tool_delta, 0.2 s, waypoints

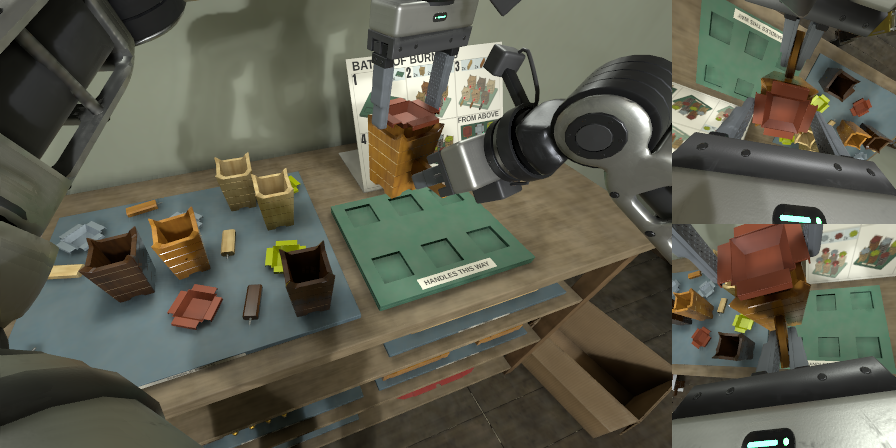R 124 249 338, -37 71 60, 86 2 50, 13. L 93 180 392, -1 100 -1, -86 -1 -50, 77. Base. Head 26 45. Camera 1339, 0 71 71, 100 0 0

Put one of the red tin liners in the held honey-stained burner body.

R500500500500500500487 L501500513500500500496 B500500500
